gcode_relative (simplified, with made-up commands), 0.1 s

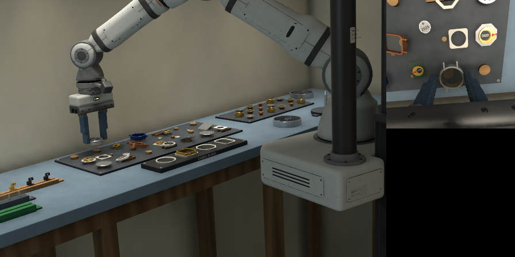R 524 465 46, 0 1 -100, -18 98 1, 45. Camera -1034 1130 454, 82 -52 -23, -54 -84 -6

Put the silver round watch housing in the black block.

G91 G1 X-20.1 Y-7.9 Z1.6 A0.0 B0.0 C0.0 S42.1
